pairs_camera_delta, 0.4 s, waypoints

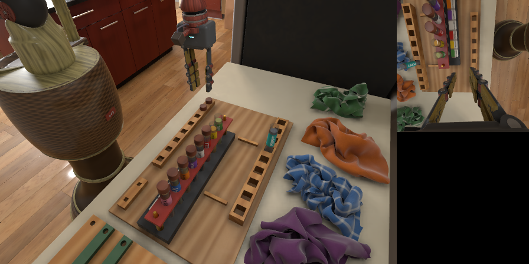R 10 -148 711, 10 74 67, -86 -27 43, 35. Camera 595, -4 -71 -70

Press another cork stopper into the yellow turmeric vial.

position x=-4 y=-43 z=+83 rotation rx=+0.5 ry=-0.1 rz=+0.0
